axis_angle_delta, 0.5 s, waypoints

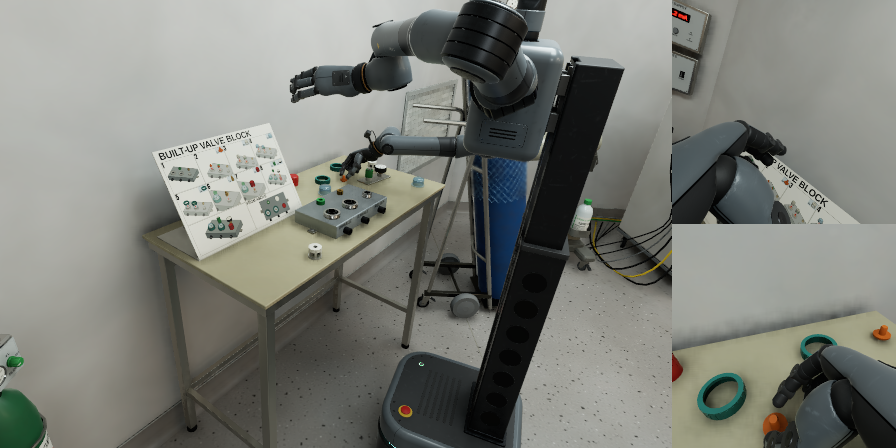R 580 -319 878, 32 55 -77, 73 -66 -17, 12, tips 17 26 124, 25 66 125, 6 44 75, -13 40 67. L 489 166 1288, 62 -62 -48, -74 -66 -11, 96, tips 17 13 122, 29 -106 123, 6 -107 125, -18 -107 121. Base. Camera 31 1163 1493, 32 -82 -47, -92 -39 5

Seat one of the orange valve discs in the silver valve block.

right position: 0.2 0.5 -0.5; rotation: -0.63 -0.73 -0.28 0.2; gripper: 0.0; thumb: 0.1 0.7 -0.1; index: -0.1 -0.6 -0.1; middle: 0.0 0.0 0.0; ring: 0.0 0.0 0.0
left position: 0.0 0.0 0.0
base: 0.0 0.0 0.0
